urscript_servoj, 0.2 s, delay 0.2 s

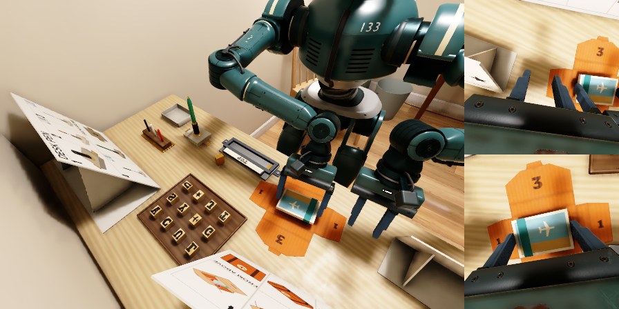R joints 86 1 -101 90 -118 77 88, 464 88 38, 40 4 -92, 11 -99 0, 99. L joints 63 58 -66 121 -121 87 60, 465 236 81, 38 0 -92, 3 -100 1, 40. Torso joints 334. Base. Camera 803 174 570, -52 -46 -72, -60 79 -8
servoj([1.5096, 0.0187, -1.7608, 1.5746, -2.0571, 1.3507, 1.5429]) # right
rq_move(25) # right
servoj([1.1054, 1.0056, -1.1481, 2.1053, -2.1087, 1.5098, 1.0462]) # left
rq_move(162) # left
set_torso([0.334])
set_base([0.000, 0.000, 0.0000])

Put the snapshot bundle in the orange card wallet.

servoj([1.5070, 0.0167, -1.7641, 1.5752, -2.0656, 1.3520, 1.5561]) # right
rq_move(46) # right
servoj([1.1042, 1.0073, -1.1477, 2.1047, -2.1102, 1.5082, 1.0442]) # left
